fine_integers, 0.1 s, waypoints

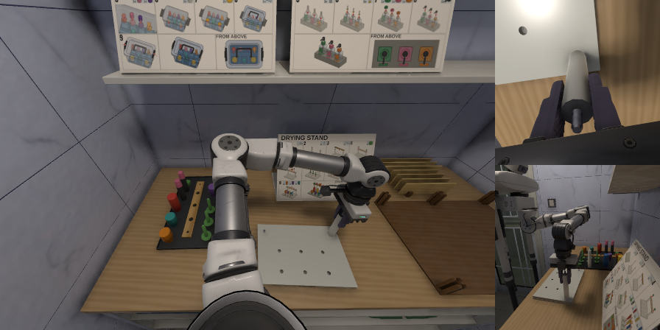R 573 -318 115, 0 0 -100, 100 4 0, 24. Base. Camera 255 -1 632, 76 -1 -65, -1 -100 0
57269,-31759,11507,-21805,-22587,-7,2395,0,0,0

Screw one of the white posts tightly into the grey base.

57224,-31620,11509,-27859,-14482,-21,1496,-77,28,2
